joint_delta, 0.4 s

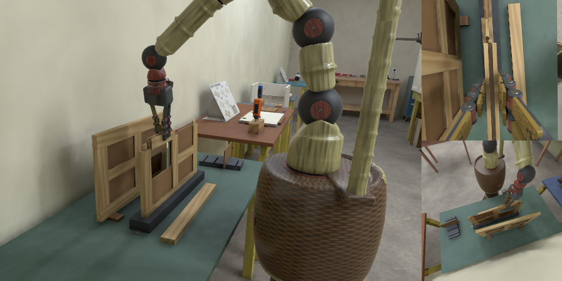R joints 15 12 25 97 -16 48 -75, 537 -197 313, -7 -19 -98, -94 33 0, 19. Torso joints 300. Base. Camera 349 959 627, 1 -96 -28, -100 -2 4

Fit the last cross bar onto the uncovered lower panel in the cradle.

R503499497497505502493481 B500500500
